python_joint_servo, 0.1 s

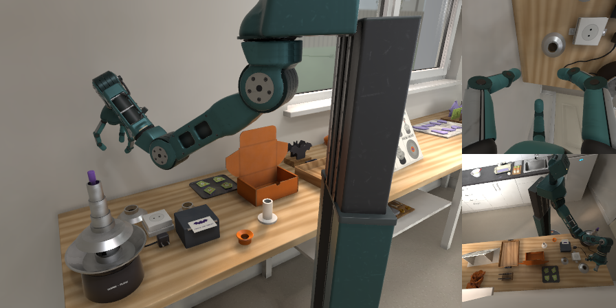R joints 20 51 87 -37 -100 -134, 596 -259 1067, 20 -12 -97, -14 98 -15, 72, tips 0 -44 152, 38 22 152, -39 22 152. Torso joints 665. Base. Camera 76 644 1387, 13 -93 -36, -99 -13 -3
arm.servo_j([0.341, 0.886, 1.522, -0.648, -1.740, -2.340])
arm.gripper.move(0.072)
arm.move_thumb(0.000, -0.044, 0.152)
arm.move_index(0.038, 0.022, 0.152)
arm.move_middle(-0.039, 0.022, 0.152)
torso.move(0.665)
base.move(0.000, 0.000, 0.000)

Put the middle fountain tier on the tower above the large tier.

arm.servo_j([0.351, 0.825, 1.433, -0.602, -1.648, -2.326])
arm.move_thumb(0.000, -0.045, 0.152)
